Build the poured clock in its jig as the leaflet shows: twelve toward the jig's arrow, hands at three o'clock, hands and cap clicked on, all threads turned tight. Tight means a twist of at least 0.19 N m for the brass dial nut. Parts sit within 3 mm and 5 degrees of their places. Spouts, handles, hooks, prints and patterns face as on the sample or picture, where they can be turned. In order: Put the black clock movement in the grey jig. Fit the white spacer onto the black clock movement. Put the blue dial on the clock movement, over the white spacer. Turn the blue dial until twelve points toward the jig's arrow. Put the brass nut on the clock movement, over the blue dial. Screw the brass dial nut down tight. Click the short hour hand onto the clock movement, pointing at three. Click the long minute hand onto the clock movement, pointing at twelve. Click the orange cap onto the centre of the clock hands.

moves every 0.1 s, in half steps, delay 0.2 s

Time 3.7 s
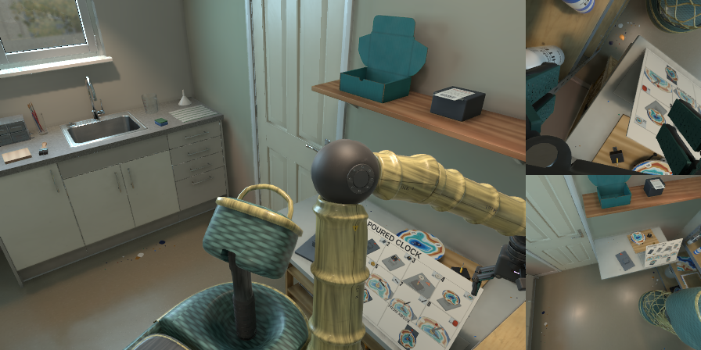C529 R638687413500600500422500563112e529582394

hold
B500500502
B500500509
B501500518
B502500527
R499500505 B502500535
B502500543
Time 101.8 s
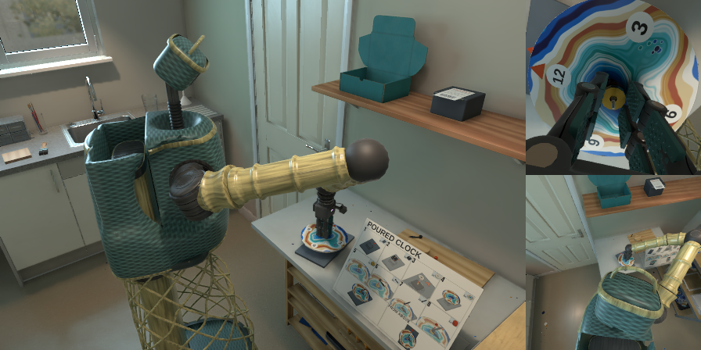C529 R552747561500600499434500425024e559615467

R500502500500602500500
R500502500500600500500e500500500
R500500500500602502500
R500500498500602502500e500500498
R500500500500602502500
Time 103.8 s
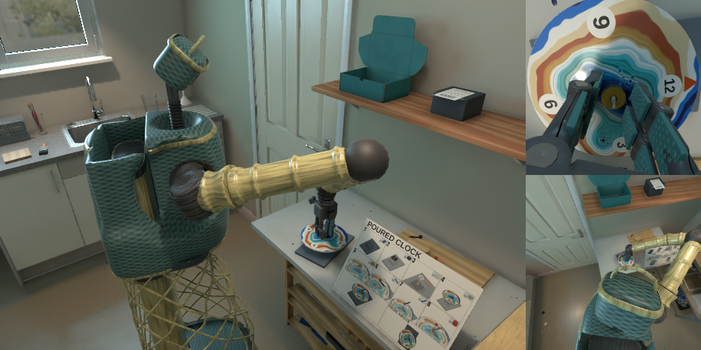C529 R552747561500600500591500542034e559614468

R498498500500422500500e498498498
R500498500500402500500e500504494
R500498500500398498500e500504496
R500500500500398498500e500502500
R500500500500398498500e500502500
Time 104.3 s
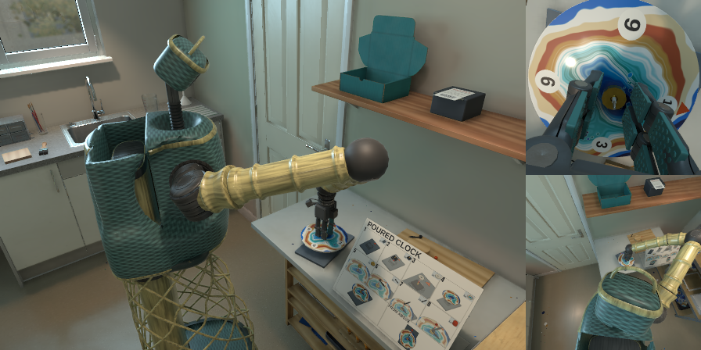C529 R552747561499600500561500579034e559614467

R500500500500400498500e500502500
R500500500498400500500e502502500
R500500500498398500500
R500500502500398498500e500500500
R498500502500398498500e500504496
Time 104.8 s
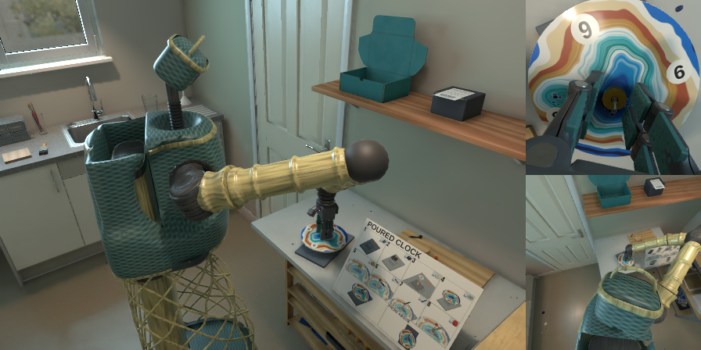C529 R552747561499600500470500595034e559615467

R498498500500398498500
R500498500500400500500e500500500
R500500502498400500500e502506498
R500500500500398498500
R500500500500398498500e500500498
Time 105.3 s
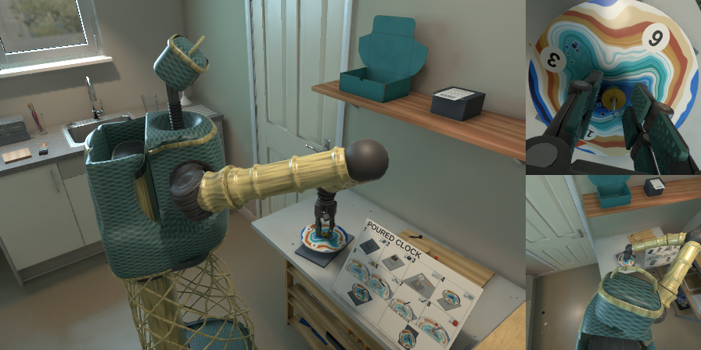C529 R552747561500600500408500538034e559615467

R500498500500398498500
R500500502500398500500e500500500
R500500502500398500500e500502498
R498500500500400498500e500502498
R498500500500400498500e500500498
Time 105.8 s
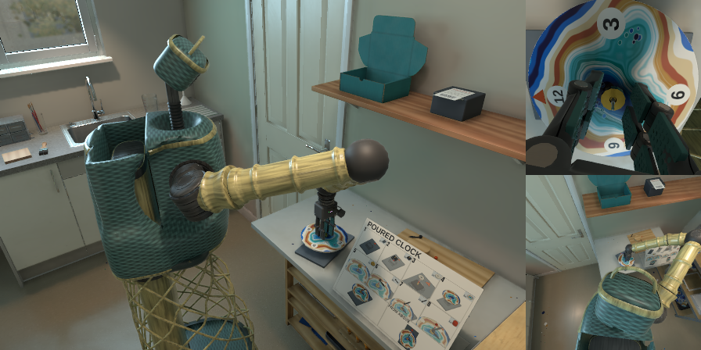C529 R552747561500600500416500446035e559615467

R500500500500398498500e500502498
R500500502500398498500e500500498
R500498502500400500500e500502500
R500500500498400500500e502504500
R500500500500398498500
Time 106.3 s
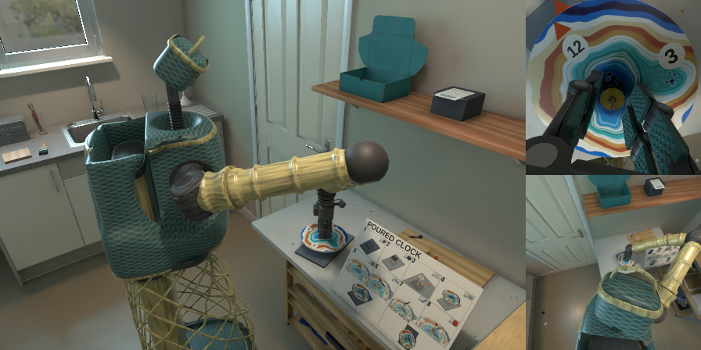C529 R552747561500600500506500400034e559615467

R500500500500398498500e500500500
R498498500500398498500
R498500500500398500500e500502498
R500500502500406500500
R500500500500442500500e500504498
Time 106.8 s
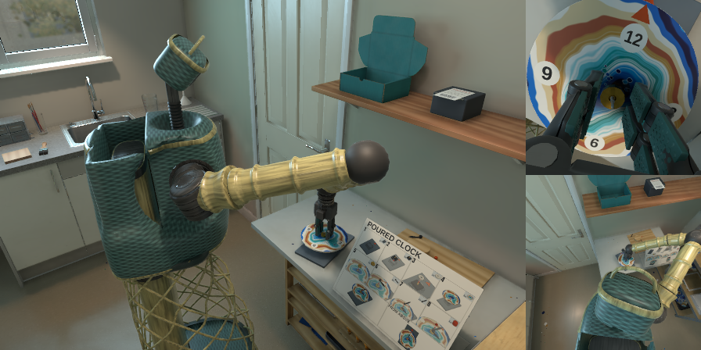C529 R552747561500600500585500448034e559615467

hold
hold
R500498502500500500500
R500500502
R500500500500500500487
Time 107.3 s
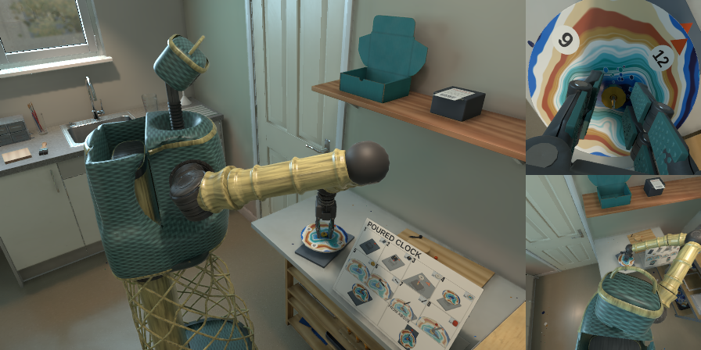C529 R552747561500600500600501491034e559616466

hold
hold
hold
R500500502500508498500
R500500500500542500500e500500502
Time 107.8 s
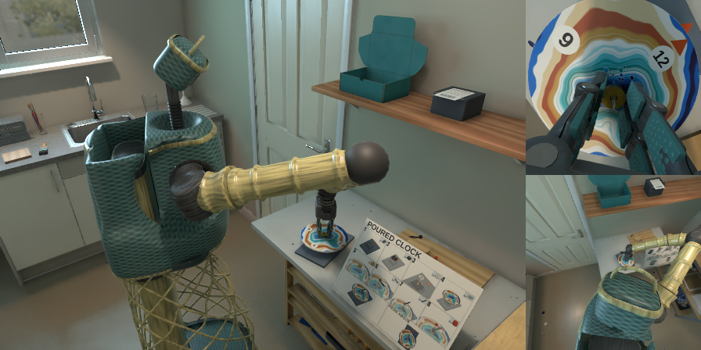C529 R552747561499600500600501491025e559616466

R500500500500580502500e500502500
R500500500500598502500e500502500
R500502500500602500500e500500502
R500502500500602500500e500500502
R500502500500602502500e502504500
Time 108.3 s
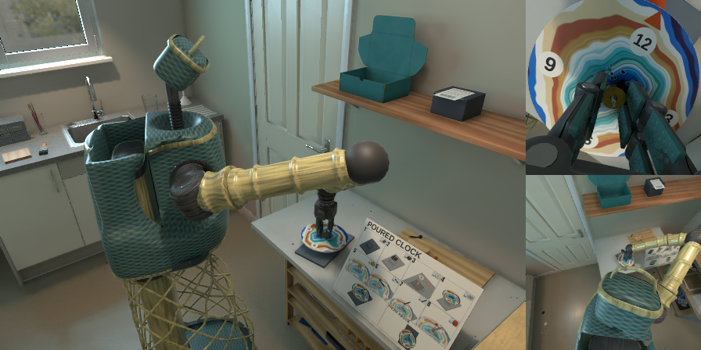C529 R552747561500600500588500452025e559615466

R502502500500602502500
R502502500500600502500e500500502
R502502500500600500500e500504498
R502502498500602500500
R500502498500602500500e500500500
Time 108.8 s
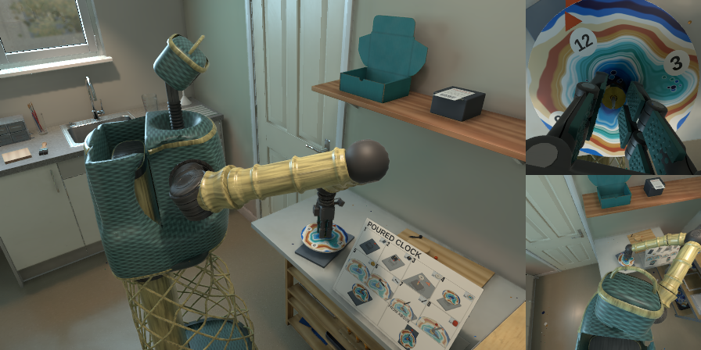C529 R552747561500600500510500401025e559615467

R500502498500602500500
R500502498500602502500e500500500
R502502498500602502500e502506498
R500502498498602500500
R500502498498602500500e500498502
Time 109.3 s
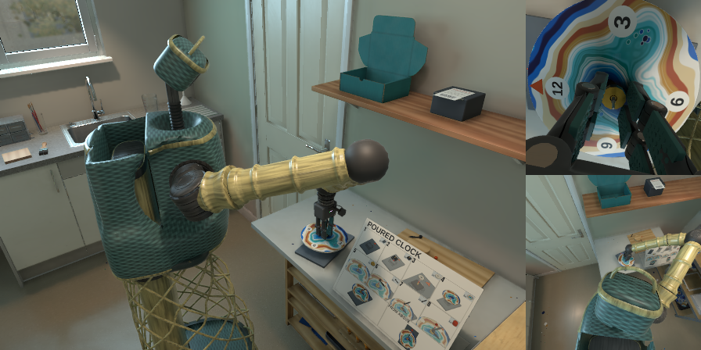C529 R552747561500600500418500442024e559615467

R500502498500600500500
R500502498500600502500e500502496
R500502498500602502500e502504496
R500502498500602502500
R500502498500602502500e500500498
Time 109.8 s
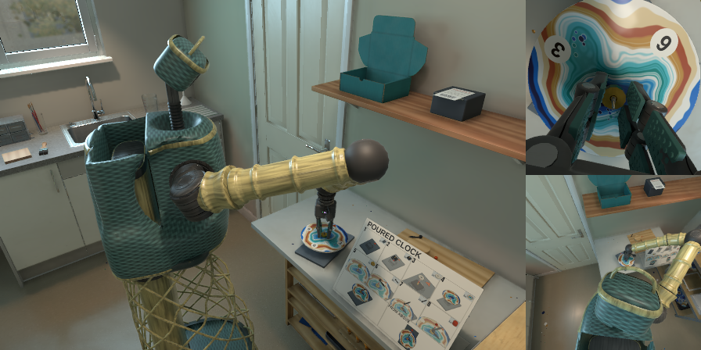C529 R552747561500600500406500534024e559615467

R498502498500602500500e500504496
R498502498500602500500
R498502498500602502500e500502498
R500502500500600502500
R500502500500602502500e502504498
